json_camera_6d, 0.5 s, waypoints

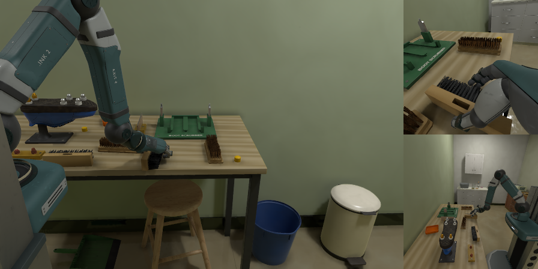R -176 64 1053, -21 37 91, 98 11 19, 68, tips 15 5 124, 21 89 126, 4 89 126. Base. Camera 522, 2 -91 -40
{"arm": {"position": [-0.176, 0.064, 1.053], "rotation": [0.028, -0.924, 0.381, 0.977, 0.105, 0.185], "gripper": 0.068, "thumb": [0.015, 0.005, 0.124], "index": [0.021, 0.089, 0.126], "middle": [0.004, 0.089, 0.126]}, "base": [0.000, 0.000, 0.000]}

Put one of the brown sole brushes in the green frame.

{"arm": {"position": [-0.183, 0.013, 1.035], "rotation": [-0.062, -0.910, 0.410, 0.973, 0.036, 0.227], "gripper": 0.058, "thumb": [0.015, 0.010, 0.124], "index": [0.021, 0.084, 0.125], "middle": [0.004, 0.084, 0.126]}, "base": [0.000, 0.000, 0.000]}
